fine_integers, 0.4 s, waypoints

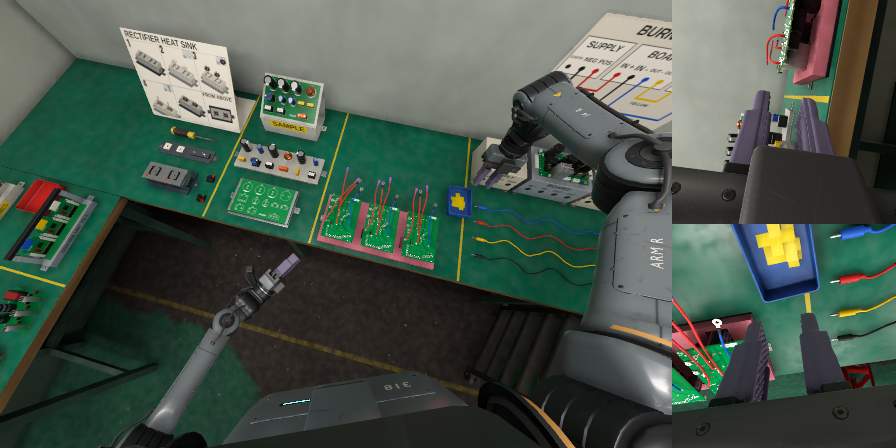R 501 -528 170, -24 10 -97, -38 -93 0, 28. L 354 115 56, 62 -79 0, 0 0 -100, 24. Base. Camera 211 -7 817, 31 -4 -95, -14 -99 0
50062,-52817,16977,-30075,5915,3978,2816,35446,11541,5631,-6356,18368,-18375,2375,0,0,0

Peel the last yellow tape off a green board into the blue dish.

done
